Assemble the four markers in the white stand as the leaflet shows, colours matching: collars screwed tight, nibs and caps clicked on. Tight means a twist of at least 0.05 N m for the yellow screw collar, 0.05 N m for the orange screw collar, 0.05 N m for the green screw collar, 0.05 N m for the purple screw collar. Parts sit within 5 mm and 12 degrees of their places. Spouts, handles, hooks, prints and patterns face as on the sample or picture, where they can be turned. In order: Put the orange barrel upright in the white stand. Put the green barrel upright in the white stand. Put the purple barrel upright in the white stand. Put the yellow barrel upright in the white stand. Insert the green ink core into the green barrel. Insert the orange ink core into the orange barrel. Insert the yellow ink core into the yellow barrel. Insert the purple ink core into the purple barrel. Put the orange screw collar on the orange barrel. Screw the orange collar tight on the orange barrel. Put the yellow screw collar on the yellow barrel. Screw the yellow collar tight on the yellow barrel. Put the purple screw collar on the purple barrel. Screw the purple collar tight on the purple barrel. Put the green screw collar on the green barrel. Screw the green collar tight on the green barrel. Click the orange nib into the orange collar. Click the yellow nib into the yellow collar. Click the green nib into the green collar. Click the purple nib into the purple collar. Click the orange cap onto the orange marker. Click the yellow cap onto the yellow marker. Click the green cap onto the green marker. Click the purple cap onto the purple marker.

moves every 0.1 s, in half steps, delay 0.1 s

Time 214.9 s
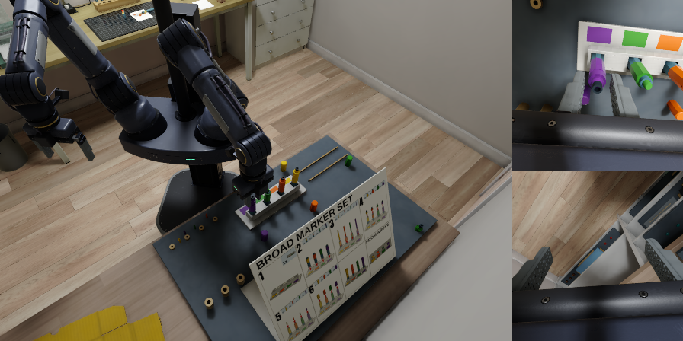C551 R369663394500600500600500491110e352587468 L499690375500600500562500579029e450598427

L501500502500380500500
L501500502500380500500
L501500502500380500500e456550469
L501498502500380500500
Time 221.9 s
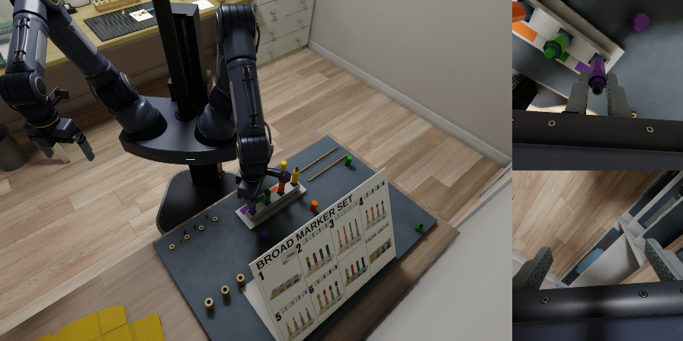C551 R369663394500600500600500491110e352587468 L499690375500600500462500407019e488589439

L501498502500514500500
L501498502498516501497
L501498502498514501500
L500498500500514500500
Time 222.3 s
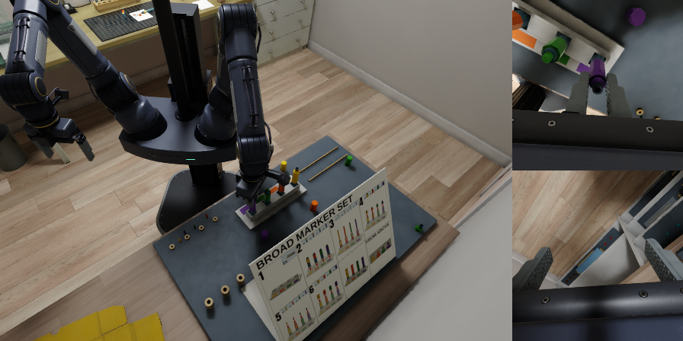C551 R369663394500600500600500491110e352587468 L499690375500600500454500411019e489589440

L501498502500498500500
hold
hold
hold
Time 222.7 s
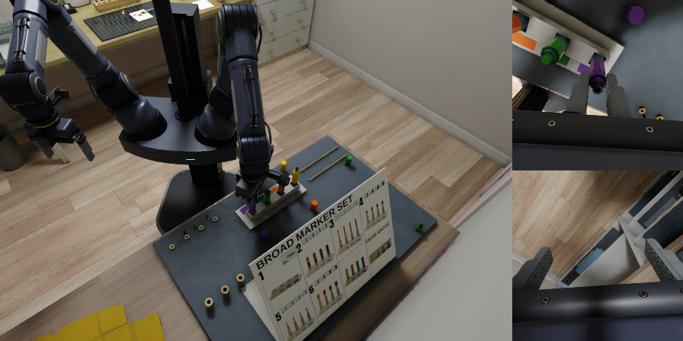C551 R369663394500600500600500491110e352587468 L499690375499600500453500412019e489589440

hold
L501498502500508500500
L501498502500516500500
hold
